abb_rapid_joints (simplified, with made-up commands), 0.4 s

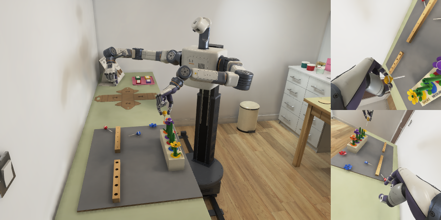R joints 25 88 -14 95 114 -71 -24, 470 -450 276, -10 17 -98, 84 54 0, 17, tips 15 24 125, 15 70 125, 6 43 74, -10 40 66, -21 39 60. L joints 92 33 -83 85 63 -61 -3, 705 127 292, 38 32 -87, -63 78 1, 12, tips 15 -27 124, 15 -63 126, 6 -45 63, -10 -42 57, -22 -41 52. Torso joints 713. Base. Camera 1625 765 806, -75 -52 -41, -57 82 1
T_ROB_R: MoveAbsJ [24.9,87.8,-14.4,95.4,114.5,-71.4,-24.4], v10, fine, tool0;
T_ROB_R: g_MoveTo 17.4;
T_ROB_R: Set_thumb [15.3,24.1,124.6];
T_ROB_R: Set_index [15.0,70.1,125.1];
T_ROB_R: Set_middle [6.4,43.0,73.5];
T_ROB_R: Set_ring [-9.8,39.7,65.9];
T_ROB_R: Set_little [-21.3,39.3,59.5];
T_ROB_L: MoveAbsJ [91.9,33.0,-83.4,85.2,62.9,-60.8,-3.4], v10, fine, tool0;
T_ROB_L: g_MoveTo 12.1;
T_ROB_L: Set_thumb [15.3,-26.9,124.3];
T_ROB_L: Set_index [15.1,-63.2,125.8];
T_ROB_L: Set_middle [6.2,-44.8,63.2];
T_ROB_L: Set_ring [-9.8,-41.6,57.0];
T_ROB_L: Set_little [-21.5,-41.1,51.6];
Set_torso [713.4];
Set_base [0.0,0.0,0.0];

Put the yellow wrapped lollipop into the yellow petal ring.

T_ROB_R: MoveAbsJ [25.1,87.5,-14.3,95.2,114.2,-71.8,-24.4], v10, fine, tool0;
T_ROB_R: g_MoveTo 17.8;
T_ROB_R: Set_thumb [15.4,24.2,124.7];
T_ROB_R: Set_index [14.9,70.5,125.1];
T_ROB_R: Set_middle [6.3,43.2,73.8];
T_ROB_R: Set_ring [-9.8,40.0,65.5];
T_ROB_R: Set_little [-21.5,39.7,59.0];
T_ROB_L: MoveAbsJ [87.2,45.1,-84.2,86.4,71.2,-42.8,-34.9], v300, fine, tool0;
T_ROB_L: g_MoveTo 0.0;
T_ROB_L: Set_thumb [16.0,-36.1,122.5];
T_ROB_L: Set_index [16.3,-54.2,123.5];
T_ROB_L: Set_middle [6.1,-44.8,63.2];
T_ROB_L: Set_ring [-9.5,-41.2,56.8];
T_ROB_L: Set_little [-21.2,-41.1,51.5];
Set_base [0.1,0.1,0.0];
